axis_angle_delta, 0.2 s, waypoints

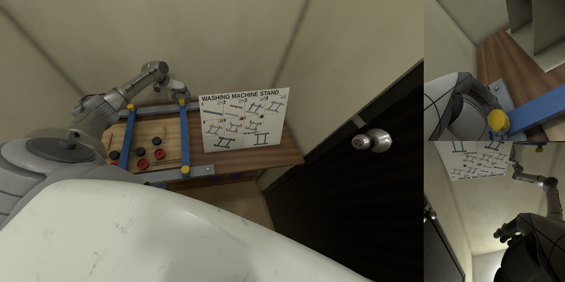R 81 -290 192, 45 -35 82, 52 85 9, 104, tips 9 -10 133, 25 112 135, 7 113 135, -11 113 131. L 674 450 80, 0 0 -100, -62 79 0, 30, tips 15 -27 134, 26 -74 135, 7 -73 136, -11 -45 63. Base. Camera 116 28 719, 49 20 -85, 38 -93 0

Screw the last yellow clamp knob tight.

right position: -0.1 0.0 0.0; rotation: -0.51 -0.85 -0.11 0.8; thumb: 0.0 0.0 0.0; index: 0.0 0.0 0.0; middle: 0.0 0.0 0.0; ring: 0.0 0.0 0.0
left position: 0.0 0.1 0.0; rotation: -0.01 0.01 1.00 4.0; gripper: 3.1; thumb: 0.0 0.0 -0.1; index: 0.0 0.0 0.0; middle: 0.0 0.0 0.0; ring: 0.0 0.0 0.0
base: 0.0 0.0 0.0
